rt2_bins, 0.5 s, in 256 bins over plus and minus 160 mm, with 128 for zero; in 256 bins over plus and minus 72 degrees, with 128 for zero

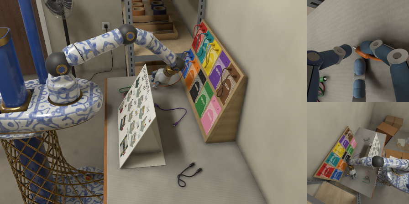R 521 283 19, -41 53 -74, 45 -59 -67, 18, tips 0 -19 147, 18 2 148, -10 10 147. Base. Camera 323 -1252 963, 10 81 -57, 99 -13 -1

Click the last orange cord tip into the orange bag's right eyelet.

0 132 122 142 128 128 128 213 128 128 128 126 133 127 119 120 126 128 128 128
